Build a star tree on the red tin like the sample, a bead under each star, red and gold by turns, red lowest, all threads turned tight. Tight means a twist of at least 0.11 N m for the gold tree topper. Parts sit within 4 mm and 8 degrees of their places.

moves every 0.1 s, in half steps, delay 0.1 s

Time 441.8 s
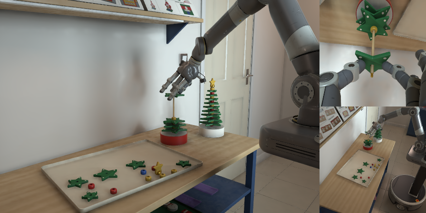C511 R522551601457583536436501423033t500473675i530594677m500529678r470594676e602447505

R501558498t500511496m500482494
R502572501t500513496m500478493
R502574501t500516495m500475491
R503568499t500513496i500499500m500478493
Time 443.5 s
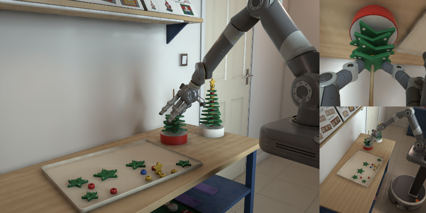C511 R522580601457583536436501423038t500469675i530609669m500530677r470610668e599457519

Rt500493500i500513490m500506500r500511491
Rm500502500r500508493
Rt500499500
hold
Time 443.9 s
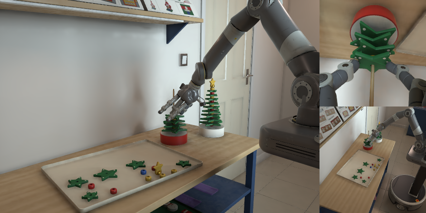C511 R522580601457583536436501423054t500460676i530624658m500538678r470623658e599457519

R502492496t500502500m500497500
R509474491t500509498i500498502m500487497r500496503
R526464479500498500500t500503499i500500499m500496499r500501500
R548468461t500511498i500498502m500485497r500497503
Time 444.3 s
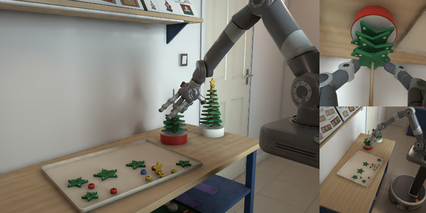C511 R524576599457583537436501423043t500464675i530624658m500531677r470622659e600455517

R548482437498496499500t500498501i500502498m500505502r500503498
R525494416498494499500m500506502
R494504406498494499500i500503497
R472510405499494497500i500503497
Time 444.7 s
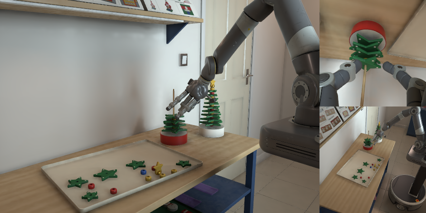C511 R531573584456583535438501421044t500465675i530623659m500533678r470625657e609448509

R461512406499494497500t500499500
R455514408496492498500
R454514411496492498500
R452514415499492497500
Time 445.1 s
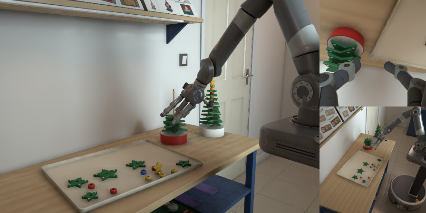C511 R522576564456584532442500418047t500463676i530622659m500534678r470625657e604444500

R446512414499490497500
R446514414499490497500
R448516415499492497500
R446516414498492499500
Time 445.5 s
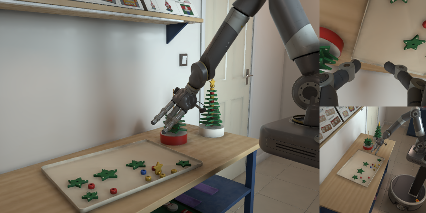C511 R510579545455585528448501415047t500463676i530622659m500534678r470625657e595444491

R445514416498490499500
R446514419499490497500
R445514416499490497500
R444514413499490497500
